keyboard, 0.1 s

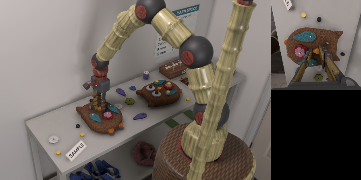R -108 1005 1209, 0 100 0, -68 0 73, 29. Base. Camera 1085, 4 59 81, 100 -7 0

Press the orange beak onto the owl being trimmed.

> z12
